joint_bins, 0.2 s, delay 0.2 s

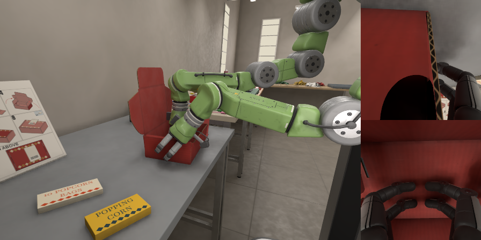R joints -21 5 59 27 35 -109 -30, 535 -20 -4, 1 0 -100, 5 100 0, 15, tips 18 -16 127, 18 15 126, -18 15 127, -18 -15 127. L joints -12 -26 48 80 15 -77 -58, 550 122 23, 60 -3 -80, 5 100 0, 13, tips 18 15 129, 18 -14 129, -18 -14 129, -18 13 129. Torso joints 684. Base. Camera 344 706 300, 24 -94 -25, -97 -25 2

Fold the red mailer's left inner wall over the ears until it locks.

128 127 136 127 132 120 132 47 128 128 128 128 128 128 128 128 128 128 128 128 128 127 128 129 128 128 128 23 128 127 129 128 130 127 128 130 127 128 126 127 128 128 128 128
